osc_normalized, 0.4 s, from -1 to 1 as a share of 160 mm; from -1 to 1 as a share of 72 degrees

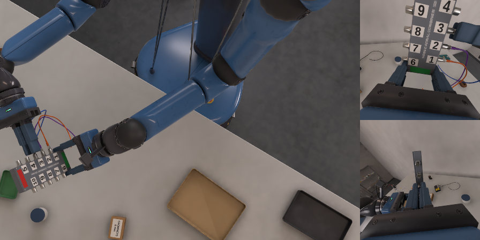R 643 -63 369, 49 86 -17, 79 -52 -32, 7. L 629 -4 278, 76 -50 -41, -48 -86 16, 60. Base. Camera 461 270 1326, -11 -9 -99, -62 78 0

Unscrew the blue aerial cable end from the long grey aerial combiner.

[0.000, 0.005, -0.004, 0.000, 0.000, 0.000, 1.00, 0.000, 0.000, 0.000, 0.000, 0.000, 0.000, -0.06, 0.000, 0.000, 0.000]
